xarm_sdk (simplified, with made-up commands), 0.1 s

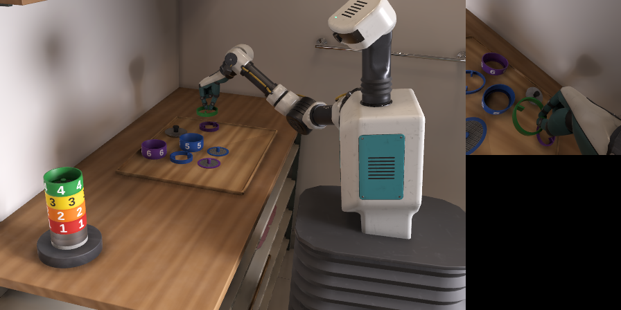R 557 -589 931, 2 -1 -100, 100 -8 2, 0, tips 15 41 124, 16 55 126, 6 45 62, -10 42 56, -22 41 51. Base. Camera 161 1108 1543, 16 -89 -42, -98 -19 4
arm.set_servo_cartesian([556.9, -588.8, 931.1, 178.9, 0.3, 85.5])
arm.set_gripper_position(0)
arm.move_thumb(14.5, 40.7, 124.5)
arm.move_index(16.1, 54.7, 125.7)
arm.move_middle(6.5, 45.2, 62.5)
arm.move_ring(-10.2, 41.7, 56.5)
arm.move_little(-21.8, 41.2, 51.1)
base.move(0.0, 0.0, 0.0)

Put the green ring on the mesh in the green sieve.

arm.set_servo_cartesian([556.7, -589.9, 969.7, 177.8, 0.5, 93.0])
arm.set_gripper_position(1)
arm.move_thumb(16.2, 50.6, 120.8)
arm.move_index(18.3, 44.0, 121.7)
arm.move_middle(6.5, 45.1, 62.1)
arm.move_ring(-10.5, 41.5, 56.8)
arm.move_little(-21.4, 41.3, 50.8)
base.move(0.0, -0.1, 0.0)
